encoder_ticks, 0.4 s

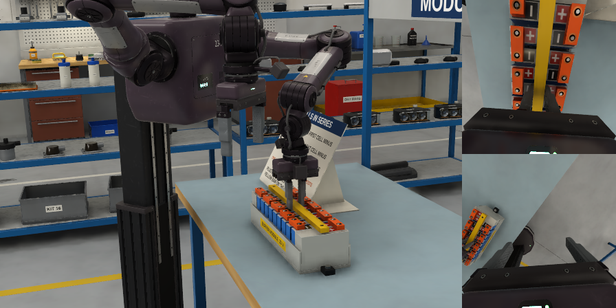R joints 152 54 -147 101 -84 30 121, 456 -380 365, 0 0 -100, 0 -100 0, 110. L joints 89 16 -110 106 -70 -6 136, 372 20 109, 0 0 -100, 68 73 0, 21. Torso joints 861. Base. Camera 1059 -1394 638, -51 82 -24, 85 52 -3
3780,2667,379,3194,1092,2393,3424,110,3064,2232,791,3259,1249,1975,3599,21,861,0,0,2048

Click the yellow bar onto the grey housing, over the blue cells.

3780,2669,379,3196,1094,2392,3425,110,3069,2232,796,3261,1243,1981,3600,35,862,0,0,2048
